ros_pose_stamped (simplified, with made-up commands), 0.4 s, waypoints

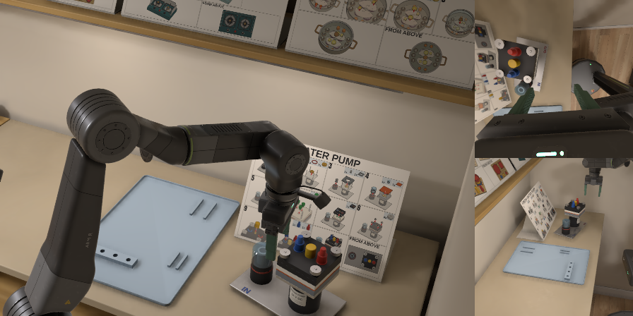R 362 -408 285, 0 0 -100, -99 14 -1, 80. Base. Camera -711 -540 1219, 81 17 -56, 23 -97 4
pose: {position: {x: 0.3616, y: -0.4083, z: 0.2845}, orientation: {x: -0.656, y: 0.755, z: -0.002, w: 0.001}}
gripper: {position: 0.0802}
base: {forward: 0.0000, left: 0.0000, turn_left: 0.000}

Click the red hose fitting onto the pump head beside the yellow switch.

finished: true
